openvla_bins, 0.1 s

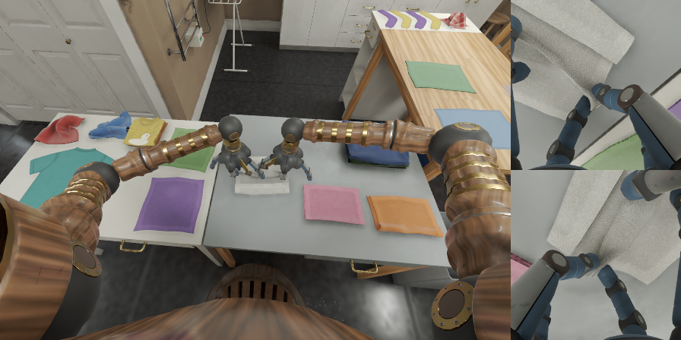R 126 13 941, 0 52 85, 22 -83 51, 3, tips 0 -8 177, 116 0 177, 1 14 178, -116 0 177. L -81 7 941, 1 51 86, -22 84 -50, 1, tips 0 6 179, 115 0 177, 0 -15 179, -116 0 177. Base. Head 5 58. Camera 1671, 0 -53 -85

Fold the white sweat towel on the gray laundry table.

128 124 121 135 132 128 0 128 128 128 128 128 128 128 128 128 128 128 128 128 123 122 136 131 127 0 128 128 128 128 128 128 128 128 128 128 128 128 128 128 128 128 128
